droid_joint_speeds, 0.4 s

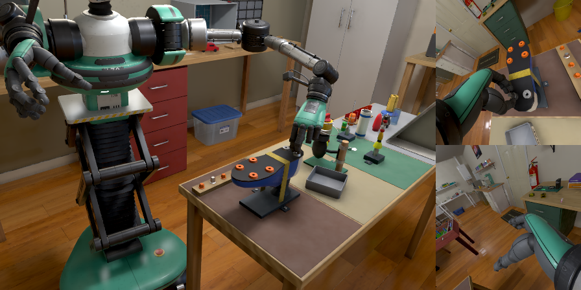R joints 62 64 -35 133 -140 78 -60, 526 -187 409, 63 56 -54, 70 -72 6, 96, tips 15 -12 123, 21 106 124, 4 106 125, -13 107 122, -28 104 102. L joints 105 70 -107 74 129 -64 -66, 527 402 172, -2 0 -100, -51 86 1, 17, tips 16 -30 124, 23 -62 125, 7 -63 125, -9 -42 56, -22 -41 51. Torso joints 264. Base. Camera 1136 -254 614, -75 47 -46, 51 86 5

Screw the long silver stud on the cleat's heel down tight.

[0.00, 0.00, 0.00, 0.00, 0.00, 0.01, 0.00, 0.00, 0.000, 0.000, 0.000, 0.000, 0.000, 0.000, 0.000, 0.000, 0.000, 0.000, 0.000, 0.000, 0.000, 0.000, 0.000, 0.19, 0.37, -0.12, 0.84, -1.46, 0.63, 2.53, 0.79, 0.001, 0.003, 0.000, 0.000, 0.000, 0.000, 0.000, 0.000, 0.000, -0.002, 0.001, 0.011, 0.002, 0.005, 0.012, 0.000, 0.000, 0.000, 0.000]
